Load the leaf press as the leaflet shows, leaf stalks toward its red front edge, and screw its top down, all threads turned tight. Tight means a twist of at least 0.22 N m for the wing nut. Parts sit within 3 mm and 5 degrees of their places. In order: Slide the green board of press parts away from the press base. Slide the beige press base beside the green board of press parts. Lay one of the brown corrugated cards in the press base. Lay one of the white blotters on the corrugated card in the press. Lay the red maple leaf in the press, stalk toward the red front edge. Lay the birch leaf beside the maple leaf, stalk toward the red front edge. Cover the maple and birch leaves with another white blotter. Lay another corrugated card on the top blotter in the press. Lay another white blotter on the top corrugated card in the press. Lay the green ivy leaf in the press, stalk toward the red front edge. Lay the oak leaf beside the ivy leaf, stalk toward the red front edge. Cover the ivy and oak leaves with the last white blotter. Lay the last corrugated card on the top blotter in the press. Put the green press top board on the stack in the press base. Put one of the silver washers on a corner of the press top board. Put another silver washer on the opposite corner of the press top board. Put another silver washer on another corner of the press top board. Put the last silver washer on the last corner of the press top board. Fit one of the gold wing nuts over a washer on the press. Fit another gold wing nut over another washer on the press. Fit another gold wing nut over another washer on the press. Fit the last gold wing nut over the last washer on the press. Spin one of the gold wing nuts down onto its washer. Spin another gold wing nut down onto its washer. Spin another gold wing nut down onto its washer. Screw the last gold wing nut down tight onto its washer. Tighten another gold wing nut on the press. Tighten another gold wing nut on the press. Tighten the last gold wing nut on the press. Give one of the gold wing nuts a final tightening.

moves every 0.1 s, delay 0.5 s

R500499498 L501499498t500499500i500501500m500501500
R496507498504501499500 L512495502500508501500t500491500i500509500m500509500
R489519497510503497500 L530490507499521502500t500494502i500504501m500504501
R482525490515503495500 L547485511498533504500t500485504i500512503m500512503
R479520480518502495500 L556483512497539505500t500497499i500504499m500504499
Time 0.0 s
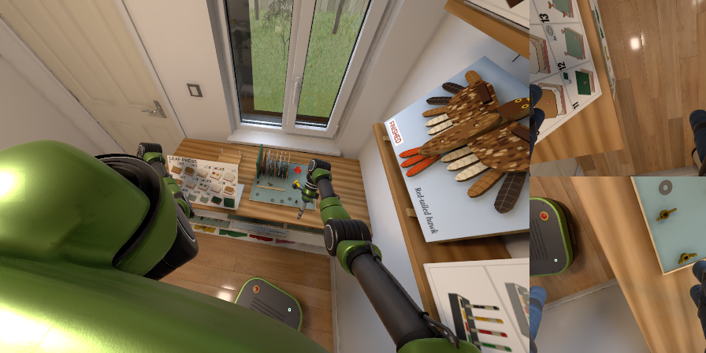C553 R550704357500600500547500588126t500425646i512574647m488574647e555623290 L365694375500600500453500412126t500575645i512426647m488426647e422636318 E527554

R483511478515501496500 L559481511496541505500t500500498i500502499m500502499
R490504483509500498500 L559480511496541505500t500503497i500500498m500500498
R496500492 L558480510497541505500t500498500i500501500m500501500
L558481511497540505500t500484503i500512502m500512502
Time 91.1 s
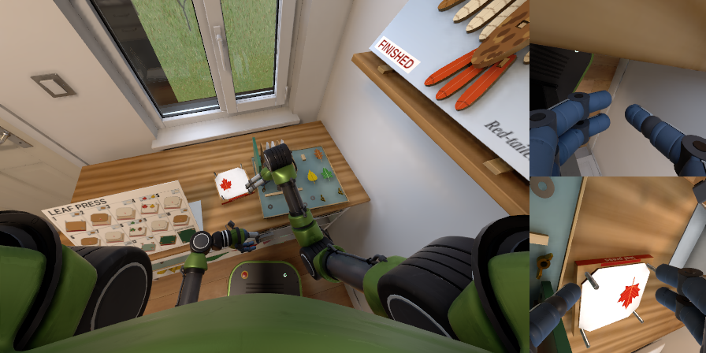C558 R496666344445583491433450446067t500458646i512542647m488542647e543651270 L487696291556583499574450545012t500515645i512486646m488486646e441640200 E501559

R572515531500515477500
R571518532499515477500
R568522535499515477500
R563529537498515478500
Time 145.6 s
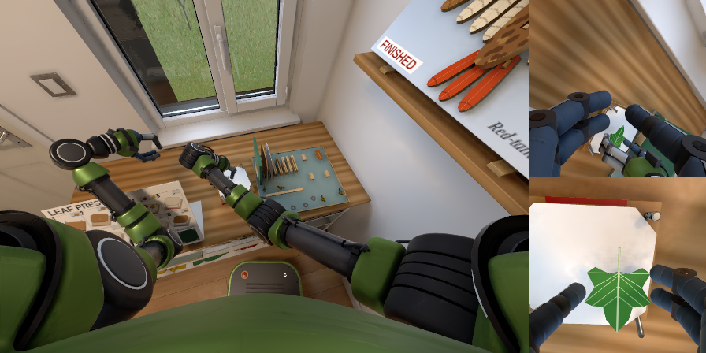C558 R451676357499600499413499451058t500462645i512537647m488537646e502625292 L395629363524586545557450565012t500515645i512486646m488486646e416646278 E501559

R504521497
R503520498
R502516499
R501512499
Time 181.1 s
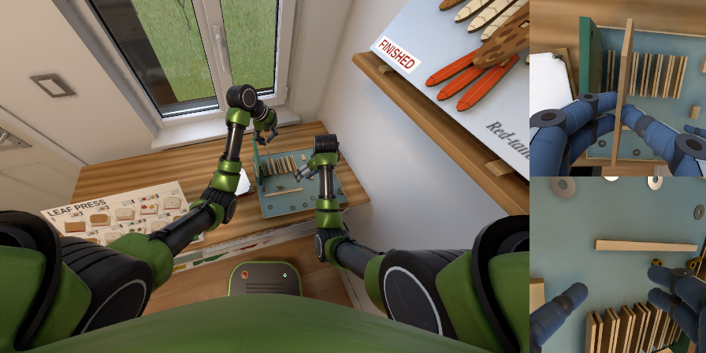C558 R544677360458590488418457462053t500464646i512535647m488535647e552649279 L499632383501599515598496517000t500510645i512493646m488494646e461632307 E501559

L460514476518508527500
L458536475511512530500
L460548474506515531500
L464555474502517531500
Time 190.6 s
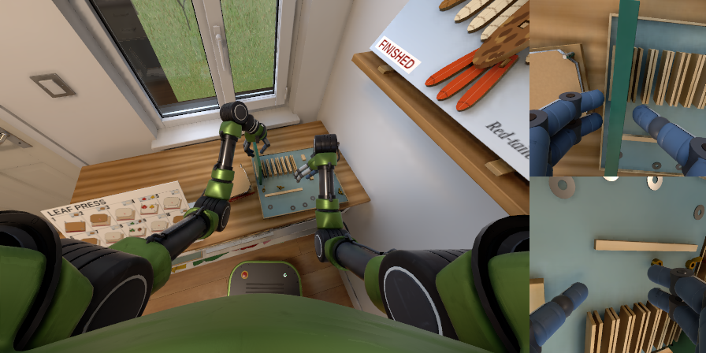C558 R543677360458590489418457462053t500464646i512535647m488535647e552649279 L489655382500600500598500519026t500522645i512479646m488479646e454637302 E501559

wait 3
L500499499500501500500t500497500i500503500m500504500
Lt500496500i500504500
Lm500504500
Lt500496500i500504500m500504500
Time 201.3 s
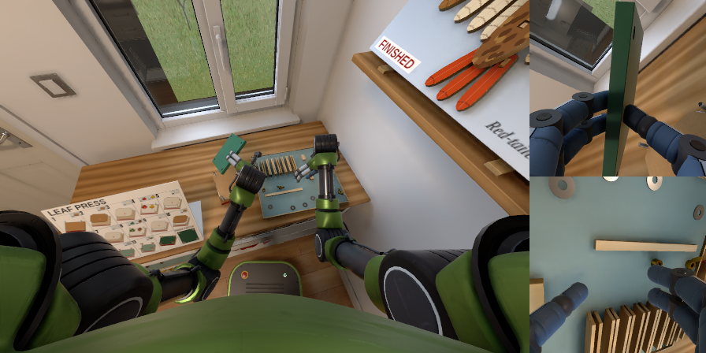C558 R544677361458590489418457462053t500464646i512535647m488535647e552649279 L465649365447523582548587507005t500511644i512489647m488489647e441654248 E501559

Lt500476488i500526485m500526486
hold
L500500499
hold
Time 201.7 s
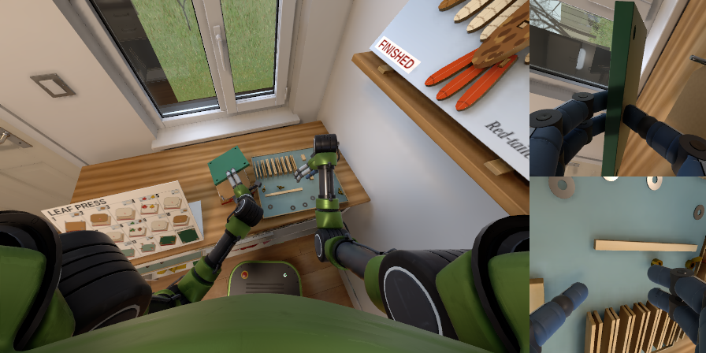C558 R544677361458590489418457462053t500464646i512535647m488535647e552649279 L464662352458502591514599504005t500511644i512489647m488489647e428652234 E501559

hold
hold
L500499499
L500500499
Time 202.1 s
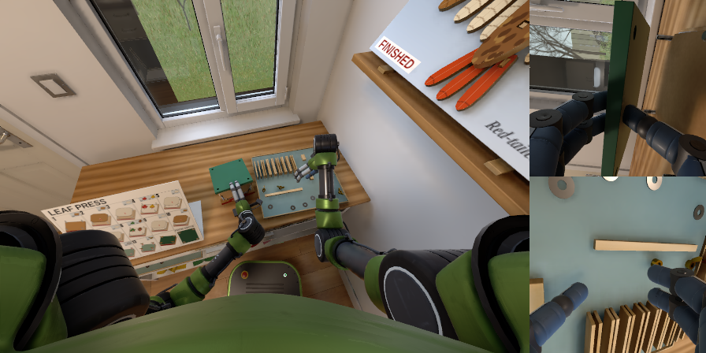C558 R544677361458590488418457462053t500464646i512535647m488535647e552649279 L465669346463497593499600503005t500511644i512489647m488489647e425651233 E501559

hold
hold
Lt500477489
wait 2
L501503499
L501508498501500500500
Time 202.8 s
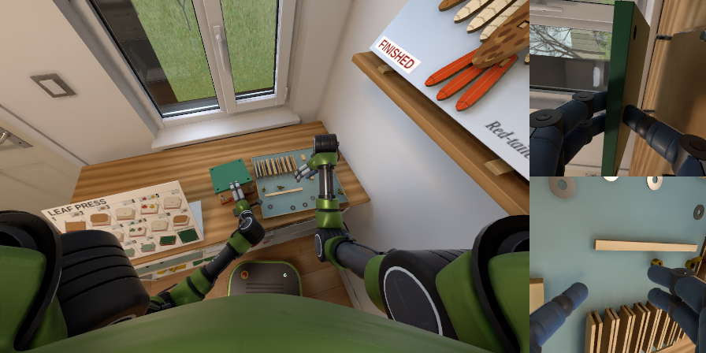C558 R544677361458590489418457462053t500464646i512535647m488535647e552649279 L465669346462497593499600503005t500511644i512489647m488489647e425651233 E501559

L501511498
L500511498502500500500
L500510499
L500510498502500501500i500527484m500527485
L501511498
L501511498
L501510498499500500500
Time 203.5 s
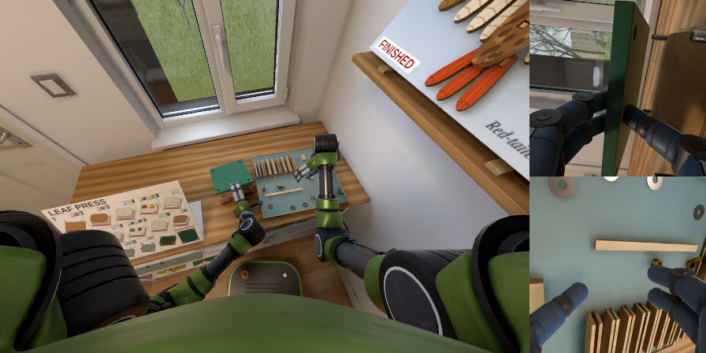C558 R544677361458590488418457462053t500464646i512535647m488535647e552649279 L465673346462497593499600503005t500511644i512489647m488489647e425651233 E501559

L500508498496500498500
L500506498493500497500
L500503498491500496500
L500501498492500497500
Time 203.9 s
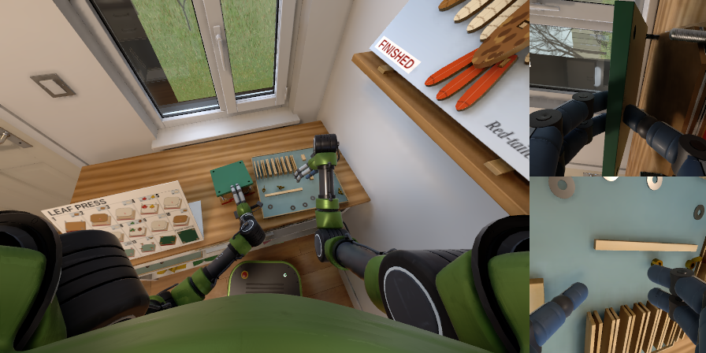C558 R544677361458590489418457462053t500464646i512535647m488535647e552649279 L465676346462495592498600505005t500512644i512489647m488489647e425651233 E501559

hold
hold
L500499499
R500499499
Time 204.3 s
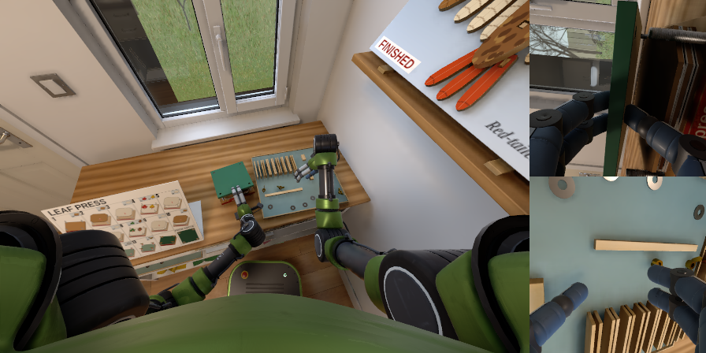C558 R544677361458590489418457462053t500464646i512535647m488535647e552649279 L466679345462501593501600500005t500512644i512490646m488490647e426651233 E501559

hold
hold
L500499498
hold
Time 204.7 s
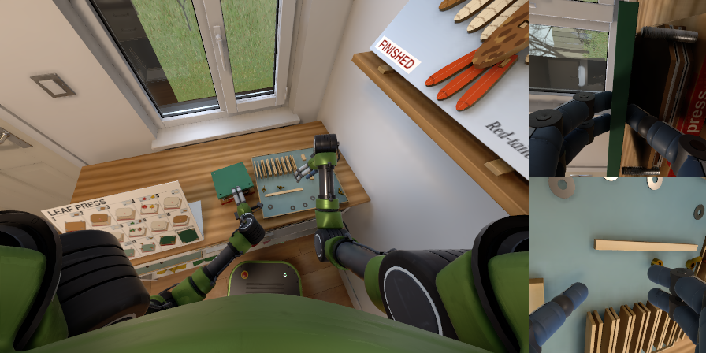C558 R544677361458590488418457462053t500464646i512535647m488535647e552649279 L466679345462507592503600494005t500513645i512490646m488490646e426651233 E501559

L500499497
hold
L501499497
L501499497
L500499497
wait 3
L501499498
hold
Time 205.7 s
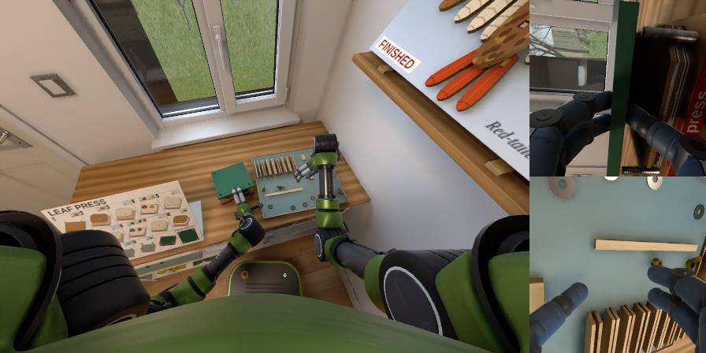C558 R544677361458590488418457462053t500464646i512535647m488535647e552649279 L466679345462507592503600494005t500513645i512490646m488490646e426651233 E501559

L502499498
hold
L501499499
hold
L500499499
hold
L499499499
hold
L499499500
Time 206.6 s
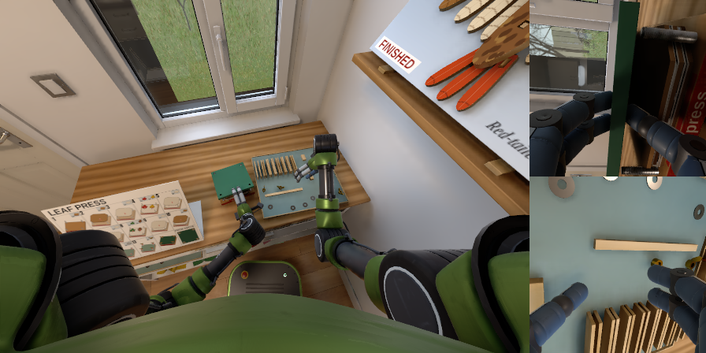C558 R544677361458590489418457462053t500464646i512535647m488535647e552649279 L466680345462507592503600494005t500513645i512490646m488490646e426651233 E501559

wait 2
L499498500499500499500t500481492i500519490m500519490
L500498500498500499500t500493498i500507497m500507497
L500497500496500498500t500501500i500499500m500499500
L500498500496500498500t500502500i500498500m500498500
L500499497494500497500t500503500i500497500m500497500
L502501494493500497500t500502499i500496500m500496500
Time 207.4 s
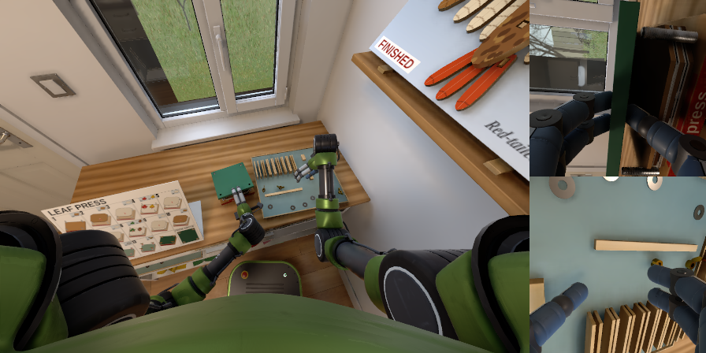C558 R543677361458590489418457462053t500464646i512535647m488535647e552649280 L466679345462508592503600493006t500513645i512490646m488490646e426651233 E501559

L502503492491500497500t500502499
L503504492491500497500
L503503492493500497500
L503503492495500498500
